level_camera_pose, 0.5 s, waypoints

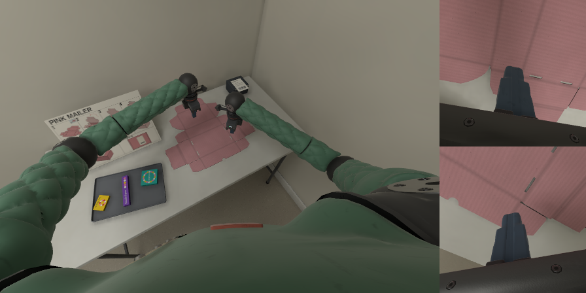R 67 761 568, 0 100 1, 28 -1 96, 0. L -141 739 661, 1 100 0, 49 0 -87, 0. Base. Camera 880, 0 85 53, 100 0 0
R517690392500600501528499596000 L465685415501600500549500413000 B500500500

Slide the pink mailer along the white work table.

R510714395500600500528500596000 L465708415500600500549500413000
